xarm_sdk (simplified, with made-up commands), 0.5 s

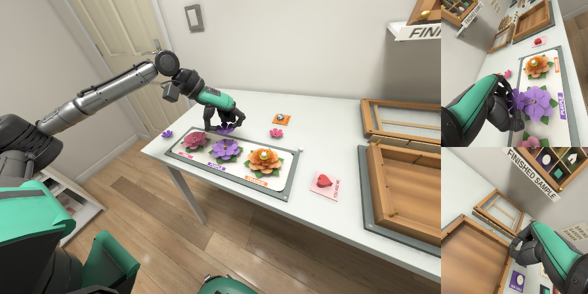R 558 -287 969, 0 0 -100, 100 -1 0, 0, tips 14 42 123, 19 52 126, 6 44 68, -10 41 61, -21 40 55. L 496 249 894, 0 0 -100, -54 84 0, 26, tips 16 -19 106, 16 -76 107, 6 -44 69, -9 -40 61, -21 -40 56. Base. Head 31 30. Camera 201 47 1166, 57 45 -69, 50 -86 -15
right.set_servo_cartesian([557.7, -287.3, 969.0, -179.8, 0.3, 89.5])
right.set_gripper_position(0)
right.move_thumb(13.6, 41.6, 122.9)
right.move_index(19.0, 52.2, 125.5)
right.move_middle(6.0, 43.5, 68.1)
right.move_ring(-9.9, 41.1, 60.7)
right.move_little(-21.5, 40.2, 54.7)
left.set_servo_cartesian([495.6, 249.2, 894.0, -180.0, 0.3, -147.1])
left.set_gripper_position(226)
left.move_thumb(16.2, -19.2, 106.2)
left.move_index(16.2, -75.9, 107.4)
left.move_middle(6.4, -43.7, 68.9)
left.move_ring(-9.4, -40.4, 61.3)
left.move_little(-20.9, -39.6, 55.6)
base.move(0.0, 0.0, 0.0)
head.move(31.2, 29.7)

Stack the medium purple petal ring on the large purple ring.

right.set_servo_cartesian([557.9, -287.2, 969.0, -179.8, 0.3, 89.5])
right.move_thumb(13.9, 44.5, 122.1)
right.move_index(18.7, 49.1, 124.7)
right.move_middle(6.0, 43.5, 68.0)
right.move_ring(-10.1, 40.7, 61.5)
right.move_little(-21.1, 40.2, 54.6)
left.set_servo_cartesian([487.2, 237.1, 893.8, -179.5, -0.2, -148.1])
left.set_gripper_position(200)
left.move_thumb(16.1, -21.0, 105.6)
left.move_index(16.6, -73.8, 107.5)
left.move_middle(6.4, -43.7, 68.8)
left.move_ring(-9.5, -40.6, 60.9)
left.move_little(-20.4, -39.0, 55.8)
base.move(0.0, -0.1, 0.0)
